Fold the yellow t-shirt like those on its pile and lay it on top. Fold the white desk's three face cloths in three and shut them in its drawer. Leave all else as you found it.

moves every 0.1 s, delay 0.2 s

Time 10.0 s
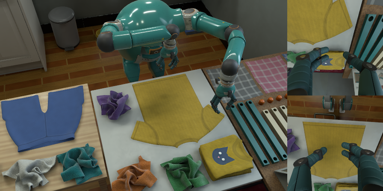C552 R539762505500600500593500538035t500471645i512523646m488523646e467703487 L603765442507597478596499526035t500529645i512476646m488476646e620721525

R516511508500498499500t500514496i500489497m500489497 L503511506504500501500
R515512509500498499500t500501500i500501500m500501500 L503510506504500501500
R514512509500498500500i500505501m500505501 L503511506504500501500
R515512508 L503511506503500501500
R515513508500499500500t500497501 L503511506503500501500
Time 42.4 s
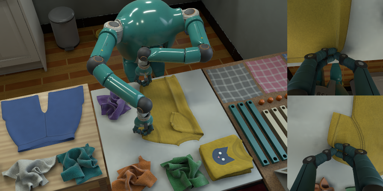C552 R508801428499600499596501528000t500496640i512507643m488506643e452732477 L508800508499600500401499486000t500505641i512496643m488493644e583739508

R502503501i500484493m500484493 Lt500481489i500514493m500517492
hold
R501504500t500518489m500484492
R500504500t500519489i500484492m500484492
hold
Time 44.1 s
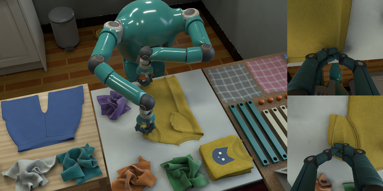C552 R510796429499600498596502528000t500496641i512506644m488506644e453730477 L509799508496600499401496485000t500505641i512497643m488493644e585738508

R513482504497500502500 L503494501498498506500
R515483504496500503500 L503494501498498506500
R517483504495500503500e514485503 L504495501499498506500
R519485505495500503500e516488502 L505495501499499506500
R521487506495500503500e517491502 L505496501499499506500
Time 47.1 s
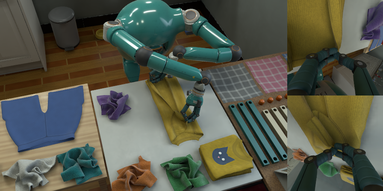C552 R564794444475586455591537519000t500496641i512506644m488506644e508728490 L521796511441579483426439472000t500504641i512498643m488493644e629756527

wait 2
R501498500500500499500t500518489i500484492m500484492 L501498501t500482489i500513493m500518492
R503497501500500497500t500508495i500493496m500493496 L503497501500500499500t500491495i500504497m500509496
R504497501501499497500t500490502i500508501m500508501 L503496501501500499500t500508502i500490502m500495501
R503497501501499497500t500488504i500509502m500509502 L503496501501500499500t500512504i500487503m500493502
R503496501501500497500t500478505i500519503m500518503 L503496501500500498500t500522504i500478503m500483502
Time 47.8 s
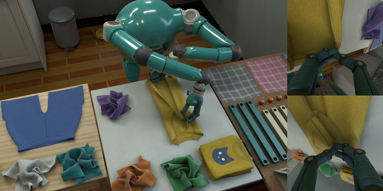C552 R565794445477586455592535519000t500496641i512506644m488506644e507728490 L521795512442579483426439472000t500504641i512498643m488493645e629755527

R503496501501499497500t500476503i500522502m500522502 L503496501501500498500t500523502i500478502m500479501
R503496501501499496500t500479501i500521501m500520501 L503496501501501497500t500516501
R503496501501499495500i500513500 L503496500501501495500i500492500m500492500
R503496500502499495500i500506499 L502496500501501493500t500502500m500497500
R503496500502499495500 L502496501501501493500
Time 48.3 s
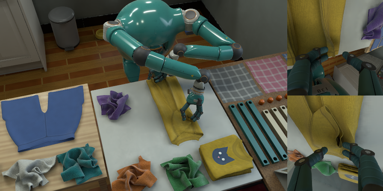C552 R567792445484589457594528521048t500466646i512532647m488531647e504726488 L523793512445582485423443471042t500531645i512471647m488471646e628751526

R503497501502499495500 L502496501501500494500
R502497501502499495500 L502496500501500494500
R502496501502499495500 L502496500501501494500
R503496500502499495500 L501496500501501494500
R503496500502500495500 L501495501501501494500
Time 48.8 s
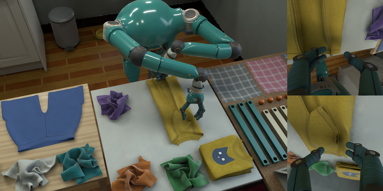C552 R568790446492591460595519524055t500463646i512535646m488535647e501725487 L524791513455588487417453471045t500531645i512470646m488470646e625747523

R502497501501500495500 L502496501501501494500
R501498501 L501497500501501496500
R500499500
hold
hold
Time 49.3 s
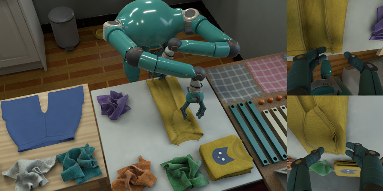C552 R570788446500593463596510525055t500463646i512535646m488535647e497724485 L525789513464593490412462471045t500531645i512470646m488470646e621742521

R499501500501499499500 L499501500500500498500
R498502500501499497500 L499502500501500495500
R498503500502499495500 L498503500502500492500
R498504500502499494500 L496504500502501489500
R498505502503498493500 L496504500503501487500
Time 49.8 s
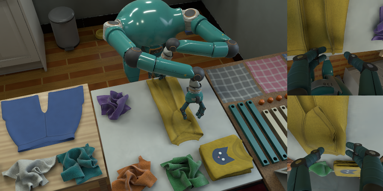C552 R569788446503593464596507526055t500463646i512535646m488535647e496724484 L525790513468594491410467471045t500531645i512470646m488470646e618741519

R498504502503498492500 L497505500503501485500
R498505503503498492500 L497505500503501485500
R499505504503499492500 L498505501503501485500
R501505504503499491500 L500505501503501485500e471488493
R503505504502498491500e487503496 L502506501503501486500
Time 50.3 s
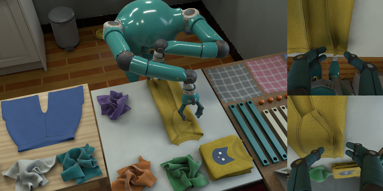C552 R569791447517594469595492529055t500463646i512535646m488535647e487726480 L524792513493600498405493471045t500531645i512470646m488470646e603736513

R508504505502498492500 L506505502503501488500
R513503506502499493500 L511504503503500490500
R514503505502499495500 L514503503502500494500
R514500504 L514502504
R515499504 L514501504
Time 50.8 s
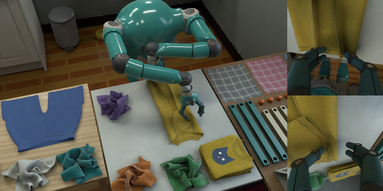C552 R574793451532591475592476531055t500463646i512535646m488535647e482730478 L528795515516599505405517473045t500531645i512470646m488470646e593732510

R514499504 L514500504
R513498503 L514500503
R513498503 L514500503
R512498503 L513501503
R510498503 L511501503
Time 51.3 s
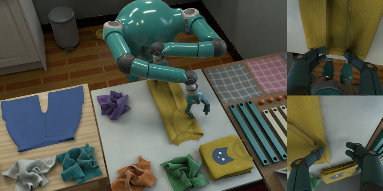C552 R581793453532591475592476531055t500463646i512535646m488535647e487730480 L535795517516599505405517473045t500531645i512470646m488470646e599732512

R507498502 L507500502
R505498501 L505500501
L503500501
hold
hold
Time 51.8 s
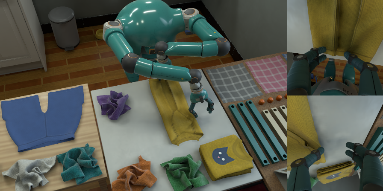C552 R585792454532591475592476531055t500463646i512535646m488535647e492731481 L540795518516599505405517473045t500531645i512470646m488470646e604733514

hold
R497498500499498501500t500509500i500492501m500491500 L502498500499497500500t500495500i500505500m500505500
R492494501499496503500t500504499i500498500m500497499 L506495501499495501500
R487490502500494504500t500514497i500490498m500489498 L509492502499492503500t500495500i500505500m500505500
R483488503500491505500t500505500i500494500m500495500 L512491502498489503500
R478486505500489506500t500504500e483486499 L514489502497486504500t500488497i500509498m500509498
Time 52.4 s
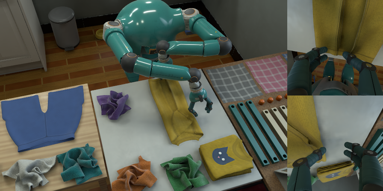C552 R582789454531592476591479536042t500470645i512530646m488529646e490729481 L542793519514599505407515466035t500527645i512474646m488474646e608731515

R474485506500488507500t500501501i500497501m500498501 L514488503497484505500t500496499i500503499m500503499
R473486506500488507500t500511497i500492498m500492498 L514488503498484504500t500502501i500499501m500499501
R473488507500488507500t500501501i500498500m500499500 L513489502498484504500i500497501m500497501
R472492508500487508500t500498501 L511492501498484505500e521492516
R471495508500487508500 L510494501498484505500i500499500
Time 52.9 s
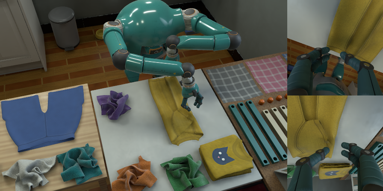C552 R568782457524595481582491556025t500480644i512522646m488521646e480723480 L550787520505600502420505440030t500524645i512477646m488477646e621728523

R468497510501486506500 L509495500498484503500
R465499513501485504500i500501500 L507496499499484502500
R461500517501485504500e463496501 L506496499500485502500
R458500521501485504500e460494504 L506497499501485502500
R457500525501484504500 L507498499500485502500
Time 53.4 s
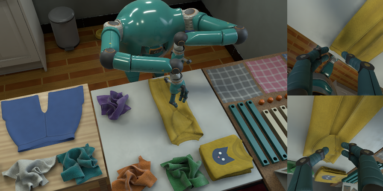C552 R551780462519597486567498574031t500475646i512524647m488524647e468721479 L554785520499600499440499420031t500525646i512476646m488476646e627726529

R457501527501484504500 L506498499500485502500
R461500528501484504500 L505498500500485502500
R465500529501484504500 L504498500500485502500
R472501530502484504500e477496509 L503498500500485502500
R481501528502484503500 L503499499501485502500
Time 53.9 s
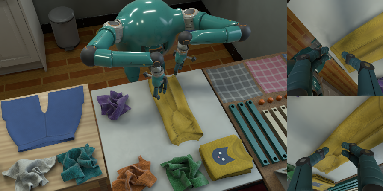C552 R528780476515598491541502591032t500475646i512524647m488524647e446720481 L557783520495600498465497406031t500525646i512476646m488476646e632725534

R491501526501484503500 L502500499501485502500
R499502525501484503500 L499502500501485502500
R503506526501484502500 L497505499501485501500
R504510526501484501500 L496507498501485500500
R504513527501483501500 L493510498501485501500
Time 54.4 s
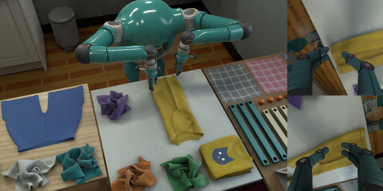C552 R521782493511599497508502600032t500475646i512524647m488524647e440719483 L557784520491600498496497400031t500525646i512476646m488476646e635725537

R504516528501483501500e512503495 L492512498501486501500e494501493
R504516526501485500500 L492512498501487501500
R503514523500487500500 L492511498501488501500
R503511518500490500500 L493509499501491500500
R502508512501493500500 L495506499500494500500
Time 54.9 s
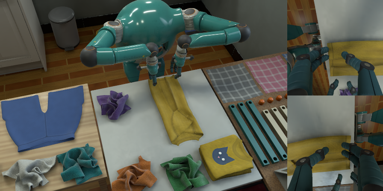C552 R522789506510599501481501598032t500475646i512524647m488524647e445721481 L553789519490600497520499402032t500525646i512476646m488476646e632726534

R501504507
L500501500
hold
hold
hold
R500502499 L500502500
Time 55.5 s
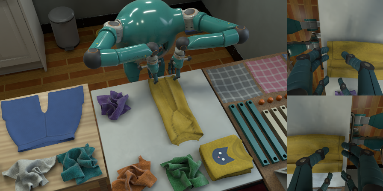C552 R523792511510599503473500596032t500475646i512524647m488524647e449723480 L552792518491600497528499404032t500525646i512476646m488476646e630727531

R500505499 L500504499
R500506500 L500505499
R500505500 L500505499
R500505499 L500505499
R500505499 L500505498
R500505500 L500505498
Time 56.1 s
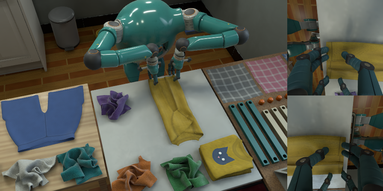C552 R523794510510599503473500596032t500475646i512524647m488524647e449724479 L552794518491600497528500404032t500525646i512476646m488476646e630729531

R500505500 L501504499
R500505500 L501504499
R500505500 L500505499
R500505500 L500505500
R500505499 L500505500
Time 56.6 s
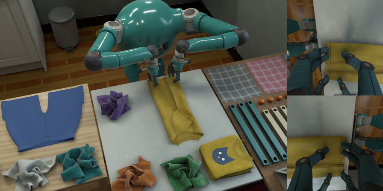C552 R523797510510599503473500596032t500475646i512524647m488524647e449726479 L552796517491600497528500404032t500525646i512476646m488476646e630730530

R500505499 L500504500
R500504500 L500504500
R500499500 L500500500
hold
Li500499501
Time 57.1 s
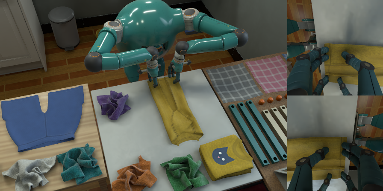C552 R523799510510599503473500596032t500475646i512524646m488524647e450727478 L552798517491600497528500404031t500525646i512477646m488477646e630731530

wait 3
R500501500
R500502500 L500502499
Li500499501
R500502499i500500501 L499502500
R500503499
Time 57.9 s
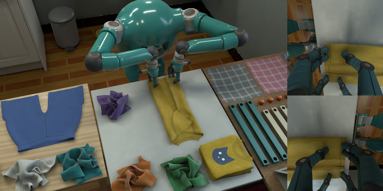C552 R523799510510599503473500596032t500475646i512524646m488524647e450727478 L552798517491600497527500404032t500525646i512476646m488477646e630731530

R500503498 L500503498
R501502497t500502500i500499500m500498500 L501503497t500497499i500501500m500501500
R501503497499500500500t500509497i500493498m500493498 L501502497t500491498i500506499m500505499
R501503497t500517494i500487496m500487496 L501503497t500484495i500512497m500512497
R501502497t500525489i500480493m500480493 L501503497t500476490i500520494m500519494
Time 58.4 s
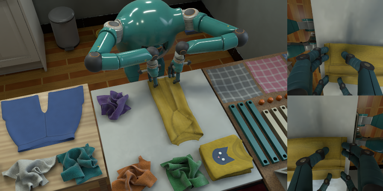C552 R523799510510599503473500596030t500476645i512524646m488523647e450727478 L552798517491600497527500404030t500524645i512476646m488477646e630732530

R501502497t500523489i500480493m500481493 L500502497t500476488i500520493m500520492
R500502497500500500500t500515494i500486496 L500501497t500485493i500515495m500514495
R500501497t500512495i500489497m500489496 L501502497t500491497i500510498m500509498
R501502497t500511496i500490497m500489497 L501502497t500493498i500508498m500508498
R501503497t500513494i500488496m500487496 L501503497t500489495i500512496m500511496
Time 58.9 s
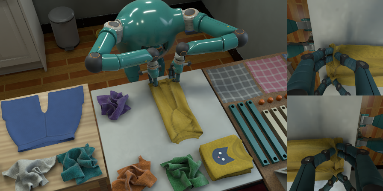C552 R524799508510599503473500596001t500493640i512511643m488511643e450728478 L552799515491600497527500404000t500507640i512489643m488489643e630732530

R501503497 L501503496t500489495i500511496m500511496
R501503496t500518490i500484494m500483493 L501503496t500483491i500516493m500516493
R501503496m500482492 L501503496t500482490i500517493m500517492
R500503496t500519489i500483493m500481492 L501503497t500481489i500518492m500518492
R500503496 L501503497
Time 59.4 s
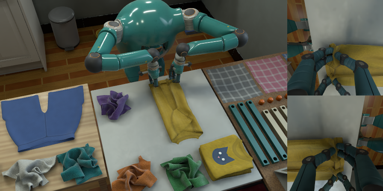C552 R524799507510599503472500596000t500493641i512510644m488511645e450728478 L553799514491600497527500404000t500506641i512489644m488489644e630732530

Rt500520488i500482492 L501503497i500519492
Rm500481491
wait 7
Lt500481489
hold
hold
hold
R500499498 L501499498
R501494497 L501495497
R501488496 L501488496m500519491
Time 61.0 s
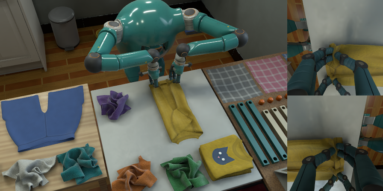C552 R524799507510599502473500596000t500493642i512510644m488511645e449728478 L553798513491600497527500404000t500506641i512489644m488489645e631732530

R501482496 L501482496500500501500t500480488i500519491
R501478495 L501478495
R502477493 L502477493
R503477491501500500500 L503478491
R503478490 L502478490501500500500
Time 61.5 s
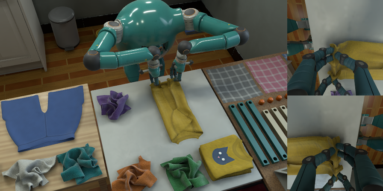C552 R525792504510599502473500596000t500493642i512509644m488510645e448725479 L553791511490599497528500404000t500507641i512490645m488490645e631729532

R503479488502500500500e500490504 L503479488502500500500
R504480486503500501500 L503480486503500501500
R504481484503500501500 L504482484503500501500
R505483483503499501500 L505483482503500501500
R504485483503499501500 L504485482503500501500
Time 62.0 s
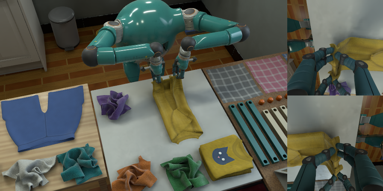C552 R527779497509599506473497596000t500493642i512509644m488510645e448719481 L555778505489599500528503404000t500507641i512490645m488490645e630724532

R504488484503500501500 L503488484503500500500e495495497
R503492487 L503491487e496495498
R502495491501500500500 L502494490501500500500e497496499
R501497496 Le499500499
L501499499
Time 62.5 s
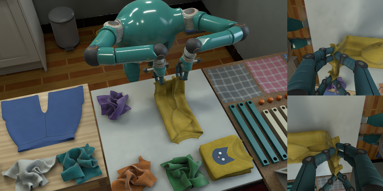C552 R529772490507599511472492596000t500493642i512509644m488510645e450719481 L558771497488599505527508404000t500507641i512490645m488490645e628723531

hold
hold
hold
B502500500
B508500500
B515500500
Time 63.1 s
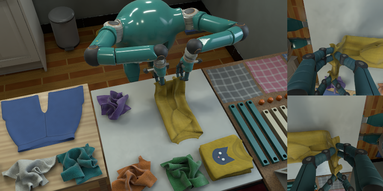C552 R529771489507599511472491596000t500493642i512509644m488510645e450719480 L558771496488599506527509404000t500507641i512490645m488490645e628722531

R501501498 B515500500
hold
hold
B500500500
B502500500
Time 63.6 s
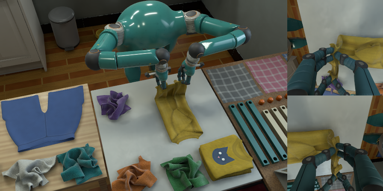C552 R531772483507599512472491596000t500493642i512509644m488510645e452719475 L560771490487599506527509404000t500507641i512490645m488490645e630723526

B503500500
L500501499 B504500500
B505500500
B506500500
B507500500
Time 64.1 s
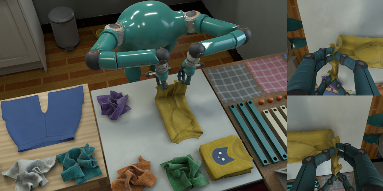C552 R531771482507599511472491596000t500493642i512509644m488510645e452719474 L560771489488599505527509404000t500507641i512490645m488490645e630722524

B508500500
B508500500
B509500500
B509500500
B510500500
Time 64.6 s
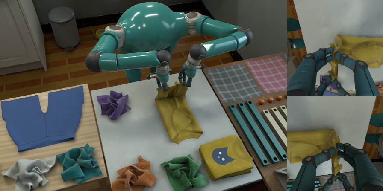C552 R532771479507599511472491596000t500493642i512509644m488510645e453719471 L561771486488599506527509404000t500507641i512490645m488490645e631723521

B510500500
B510499500
B510499500
B511500500
B511500500
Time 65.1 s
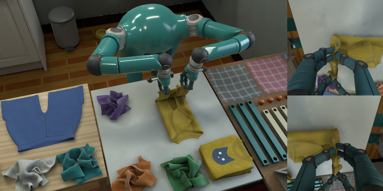C552 R534771473507599511472491596000t500493642i512509644m488510645e455719464 L562771480488599506527509404000t500507641i512490645m488490645e633723515

B511500500
B510500500
B510500500
B510500500
B510500500
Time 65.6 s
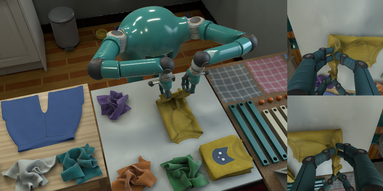C552 R535771467507599511472491596000t500493642i512509644m488510645e456719459 L564771474488599506527509404000t500507641i512490645m488490645e634723509

B509500501
B508500501
B508500500
B508500499
B507500500
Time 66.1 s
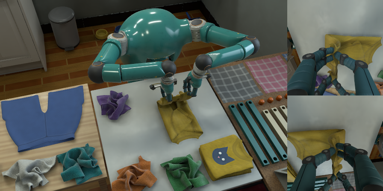C552 R537771463507599511472491596000t500493642i512509644m488510645e458719454 L566771470488599506528509404000t500507641i512490645m488490645e636723505

B506500500
B505500500
B504500500
B504500500
hold
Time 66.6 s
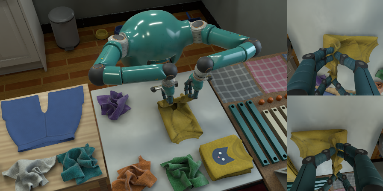C552 R538771459507599511472491596000t500493642i512509644m488510645e459719451 L567771466488599506528509404000t500507641i512490645m488490645e637723501

B502500500
hold
hold
hold
hold
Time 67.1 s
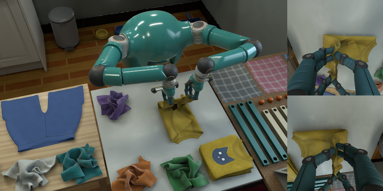C552 R538771458507599511472491596000t500493642i512509644m488510645e459719450 L567771465488599506528509404000t500507641i512490645m488490645e637723500

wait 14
R501501496501500500500 L501501497501500500500
R502501492502500500500 L502501492502500501500
R503503488503500501500 L503503487503500501500
R505504484504500501500 L504504484504501501500
R505506481505499501500 L505506482505501501500
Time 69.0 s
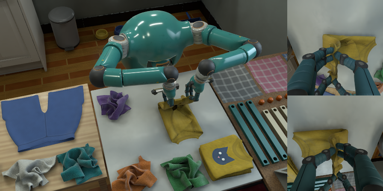C552 R539772456507599513472489595000t500493642i512509644m488510645e459720450 L568771463487599508527511404000t500507641i512490645m488490645e636723500

R505508480506499501500 L505508480506500501500
R506509479506500501500 L505510479506500502500
R506510480506500502500 L505510481506501502500
R505511482506500502500e515506497 L505510482506501501500
R504511483506500501500 L504512483506500501500
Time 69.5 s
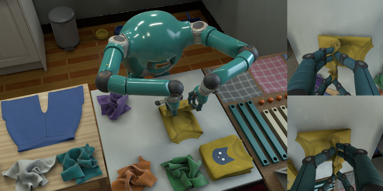C552 R542776446504597524472478594000t500493642i512509644m488510645e465725447 L571775453484597518526522406000t500507641i512490645m488490645e632728495

R504512483506500501500 L503513484506500502500
R504515484506499501500t500519489i500484492m500482491 L504514484506500502500
R505517485506499501500 L504517484506500501500
R504517486506500502500 L503518485506501501500
R503517488505500502500 L503517488505501501500
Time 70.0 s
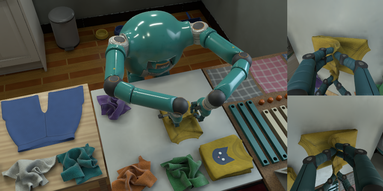C552 R544783437501593536472466590000t500495641i512507644m488509644e474731446 L573782444480593530524535409000t500506641i512490645m488490645e626734489

R503516490504500501500 L503516490504500501500
R502513493503500501500i500483492 L502512493503500501500
R501508495502500500500 L501509495502500501500
R500504498501500500500
Rm500481491
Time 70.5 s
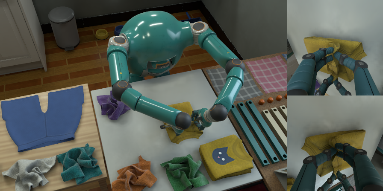C552 R546791432498590544473457586000t500495641i512508644m488509645e483738445 L575790439478590538522543413000t500506641i512489645m488490645e618740484

hold
Rt500519489
R500500499m500482491 L500500499t500481489i500519491
R501499498499500500500t500510494i500491496m500490495 L500499497t500489494i500512494m500511495
R502498496498500500500t500493501i500506500m500505499 L500498496498500499500t500506501i500497499m500496499
R501498496497500499500t500480504i500517502m500516502 L501498496497500499500t500519504i500486501m500486502
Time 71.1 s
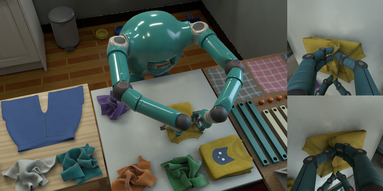C552 R546792431498590544473457586000t500495641i512507644m488509645e484739445 L575791438478590539523543413000t500506641i512489645m488490645e617741484

R501498496497500499500t500487504i500509502m500508502 L501497496497500499500t500513504i500492502m500492502
R501497496496500499500t500485503i500513502m500512502 L501497496496500499500t500516503i500487502m500487502
R501496497496500499500t500484501i500516501m500515501 L500497497495500499500t500517501i500484501m500484501
R501496497495500499500t500484500i500516500m500516500e493491502 L501496498494499498500i500485500m500485500
R501496497493501498500t500490500 L500496498494499498500
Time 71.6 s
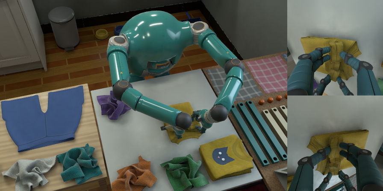C552 R547791429499592539472462588024t500479645i512520646m488520647e483737445 L575790436480592534523538411026t500522645i512479647m488479647e617739484

R500496498493501498500 L501496498493500499500
R500497498493500498500i500502500 L500497497493500499500
R501495498493500498500 L501495497493499498500
R501495499493500498500 L500495498493499498500
R500495498493501498500 L501495499493500498500
